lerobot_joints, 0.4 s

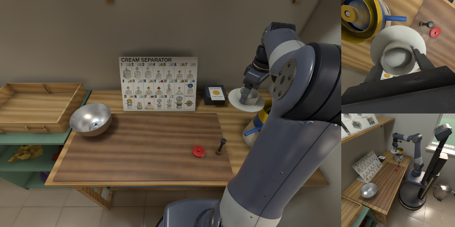R joints 20 25 71 0 85 -63, 489 -153 269, 0 1 -100, -68 74 1, 74. Torso joints 436. Base. Head 0 48. Camera 20 153 680, 67 0 -74, 0 -100 0
{"j1.pos": 19.9, "j2.pos": 24.7, "j3.pos": 70.8, "j4.pos": 0.5, "j5.pos": 84.9, "j6.pos": -62.5, "grip.pos": 67, "t1.pos": 436.3, "forward.pos": 0.0, "left.pos": 0.0, "turn_left.pos": 0.0, "pan.pos": 0.2, "tilt.pos": 47.9}

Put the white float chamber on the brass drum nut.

{"j1.pos": 31.0, "j2.pos": 27.4, "j3.pos": 61.9, "j4.pos": 0.4, "j5.pos": 91.1, "j6.pos": -73.6, "grip.pos": 61, "t1.pos": 436.3, "forward.pos": 0.0, "left.pos": 0.0, "turn_left.pos": 0.0, "pan.pos": 0.2, "tilt.pos": 48.0}
